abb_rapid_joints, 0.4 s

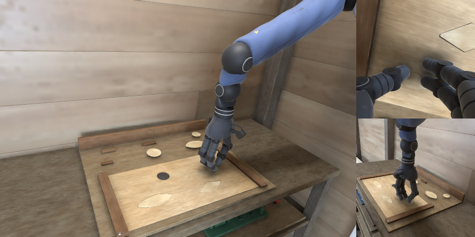R joints 119 26 -125 124 -59 10 83, 617 -94 41, 0 -1 -100, -17 99 -1, 18, tips 0 -21 176, 15 19 178, -15 19 178. Torso joints 617. Camera 125 403 499, 76 -51 -41, -52 -85 9
MoveAbsJ [119.0,26.0,-125.5,123.8,-58.6,9.8,82.7], vmax, fine, tool0;
g_MoveTo 17.6;
Set_thumb [0.0,-20.8,176.5];
Set_index [15.2,19.4,178.3];
Set_middle [-15.2,19.3,178.1];
Set_torso [617.3];

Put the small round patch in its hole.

MoveAbsJ [119.7,26.4,-125.2,122.2,-59.3,11.5,80.9], vmax, fine, tool0;
g_MoveTo 51.4;
Set_thumb [0.0,-37.8,176.5];
Set_index [15.2,36.4,178.3];
Set_middle [-15.2,36.3,178.1];
